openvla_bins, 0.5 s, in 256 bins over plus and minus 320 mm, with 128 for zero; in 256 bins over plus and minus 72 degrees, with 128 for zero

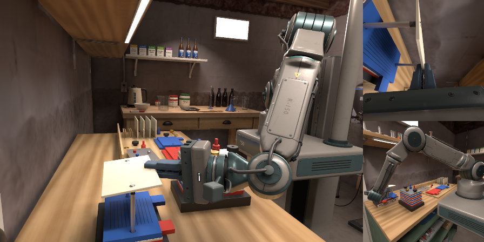R -61 96 471, -95 0 32, -7 -98 -20, 3. Base. Camera 1180, 4 -98 -17

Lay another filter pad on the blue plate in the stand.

128 133 129 128 128 128 0 128 128 128
